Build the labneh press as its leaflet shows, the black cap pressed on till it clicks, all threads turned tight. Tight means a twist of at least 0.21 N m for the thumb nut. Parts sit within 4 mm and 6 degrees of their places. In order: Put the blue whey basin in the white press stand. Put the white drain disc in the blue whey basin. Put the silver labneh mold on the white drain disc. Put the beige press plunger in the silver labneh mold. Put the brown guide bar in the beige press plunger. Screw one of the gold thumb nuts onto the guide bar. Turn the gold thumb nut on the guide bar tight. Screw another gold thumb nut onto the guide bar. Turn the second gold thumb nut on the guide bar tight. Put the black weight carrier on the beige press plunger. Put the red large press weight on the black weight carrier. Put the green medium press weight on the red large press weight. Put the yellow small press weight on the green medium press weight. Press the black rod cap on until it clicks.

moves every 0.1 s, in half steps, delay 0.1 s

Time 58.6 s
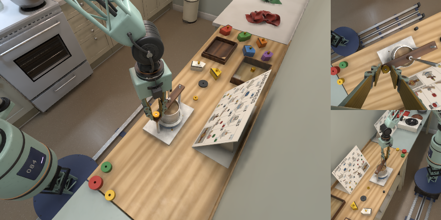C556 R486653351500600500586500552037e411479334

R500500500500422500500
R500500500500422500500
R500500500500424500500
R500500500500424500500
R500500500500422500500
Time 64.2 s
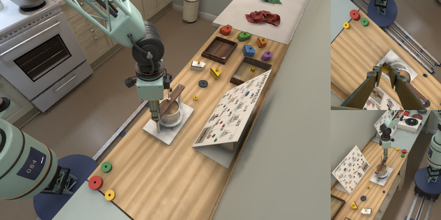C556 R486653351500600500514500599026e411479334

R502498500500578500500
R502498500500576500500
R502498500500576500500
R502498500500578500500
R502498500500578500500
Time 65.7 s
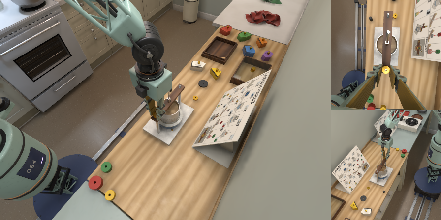C556 R486653351500600500567500426029e411479334

R500496500500524500500
hold
hold
R500502500500478500500
R500502500500446500500
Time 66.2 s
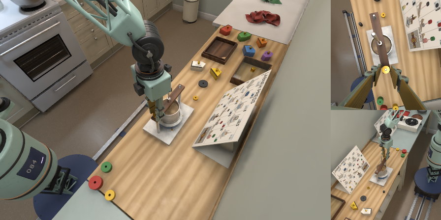C556 R486653351500600500564500423037e411479334

R500500500500428500500
R500500500500422500500
R500500500500422500500
R500500500500422500500
R500500500500422502500
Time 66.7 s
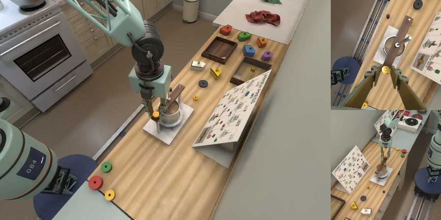C556 R486653352500600500599500486037e411479334

R500500500500422500500
R502500500500422500500
R500498500500424500500
R500500500500424500500
R500500500500422500500
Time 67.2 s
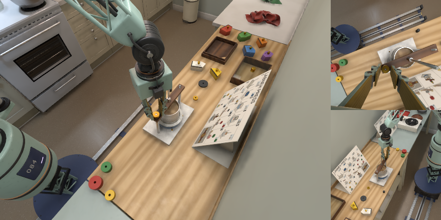C556 R486653352500600500582500557037e411479334

R500500500500422500500
R500500500500422500500
R500500500500424500500
R500500500500424500500
R500502500500422500500
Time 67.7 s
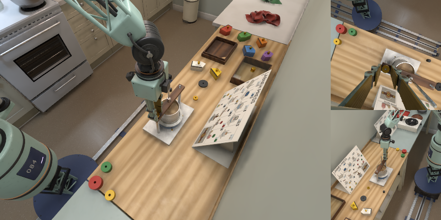C556 R486653352500600500520500598037e411479334

R500500500500422500500
R500500498500424500500
R500500498500424500500
R500500500500422500500
R500500502500422500500
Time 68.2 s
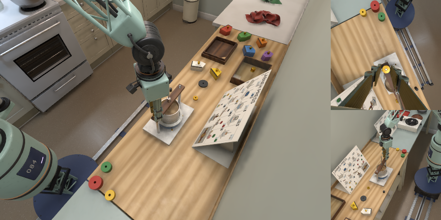C556 R486653351500600500448500585037e411479334

R500500500500422500500
R500500500500422500500
R500500500500422500500
R500500500500424500500
R500500500500424498500
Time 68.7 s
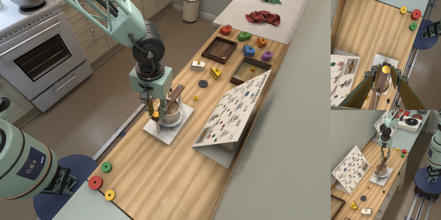C556 R486653351500600500403500526037e411479334

R500500500500422498500
R500500500500422500500
R500500500500424500500
R500500500500424500500
R500498500500424500500
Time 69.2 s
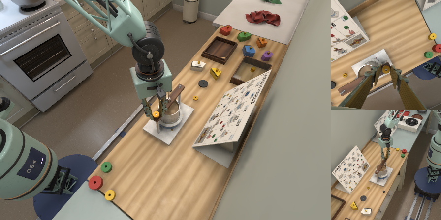C556 R486653351500600500412500453037e411479334

R500500500500422500500
R500500500500422500500
R500500500500424500500
R500502500500424500500
R500500500500432500500
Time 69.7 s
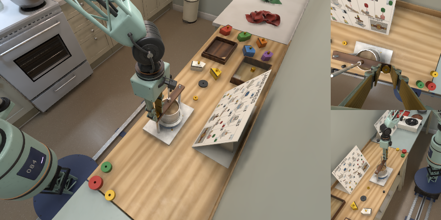C556 R486653351500600500468500405037e411479334

R500500500500462500500
R500500500500490500500
hold
R500500500500502500482
hold
hold
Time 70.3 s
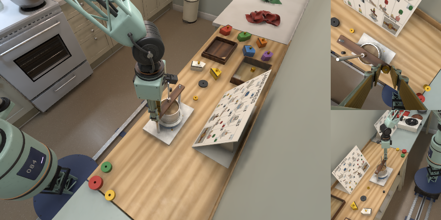C556 R486653351500600500484500401033e411479334

hold
hold
hold
R500500500500534500500
R500500500500566500500
R500500500500576500500
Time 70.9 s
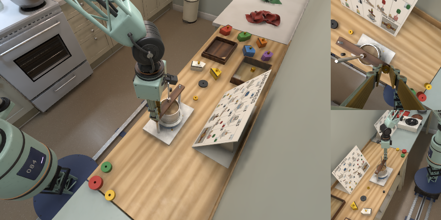C556 R486653351500600500466500406028e411479334

R500500500500578500500
R500500500500578500500
R500500500500578500500
R500500500500578500500
R500500502500578500500
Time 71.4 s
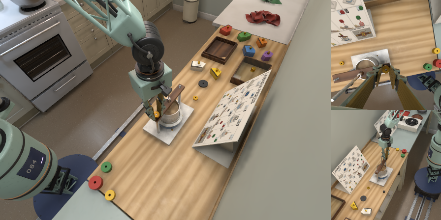C556 R486653351500600500411500454028e411479334

R500500502500578500500
R502500500500576500500
R502498500500578500500
R502498500500578500500
R502498500500578500500
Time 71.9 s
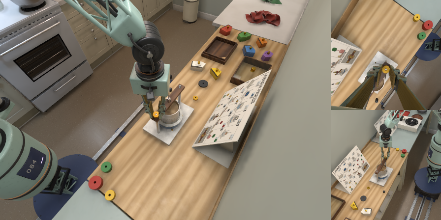C556 R486653351500600500404500528027e411479334

R502498500500578500500
R502498500500578500500
R500498500500576500500
R500498500500576500500
R500498500500578500500
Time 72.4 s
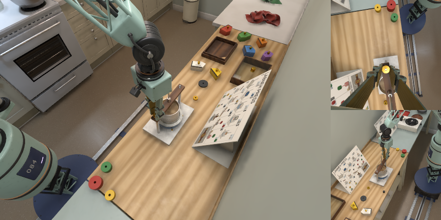C556 R486653351500600500449500586027e411479334

R500498500500578500500
R500498500500578500500
R500498500500578500500
R500498500500578500500
R500498500500578500500
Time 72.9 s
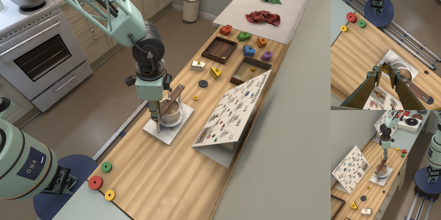C556 R486653351500600500522500598027e411479334

R500498500500576500500
R500498500500576500500
R500498500500578500500
R500498500500578500500
R500498500500578500500
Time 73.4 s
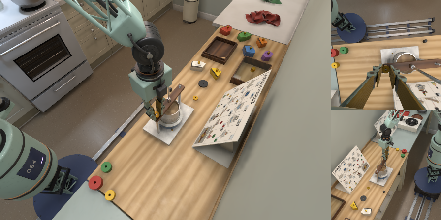C556 R486653351500600500583500556027e411479334

R502498500500578500500
R502498500500578500500
R502498500500578500500
R502498500500576500500
R502498500500576500500
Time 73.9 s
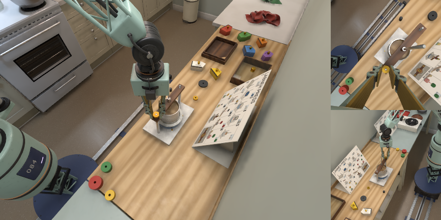C556 R486653351500600500599500484027e411479334

R502498500500578500500
R502498500500578500500
R502498500500578500510
R502498500500556500500
R502498500500524500500
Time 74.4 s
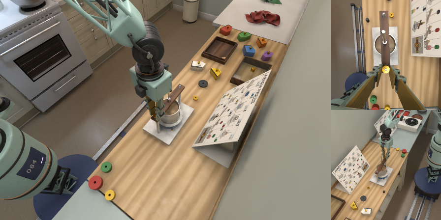C556 R486653351500600500562500422028e411479334

hold
hold
R500500500500478500500
R500500500500446500500
R500500500500426500500
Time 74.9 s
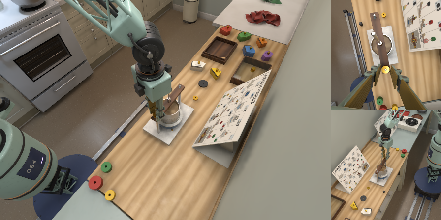C556 R486653351500600500567500426037e411479334

R500500500500422500500
R500500500500422500500
R500500500500422500500
R500500500500422500500
R498500500500422500500
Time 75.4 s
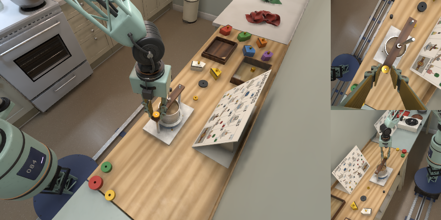C556 R486653351500600500600500493037e411479334

R500500500500424500500
R500500500500424500500
R500500500500422500500
R500500500500422500500
R500500500500424500500
